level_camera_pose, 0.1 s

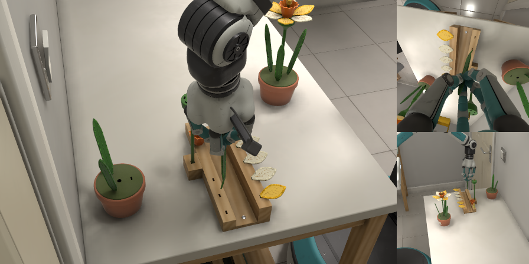R 41 538 575, 9 96 28, -87 -7 49, 1, tips 0 -7 147, 14 -3 146, 7 6 147, -5 7 149, -13 -4 146. Base. Camera 704, 0 68 74, 100 0 0
R510635394509596528413493549001t500500500i500500500m500500500r500500500l500500500 B500500500

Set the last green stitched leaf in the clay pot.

R508632393513597520429496570000t500510495i488502494m490489491r510485489l510504494
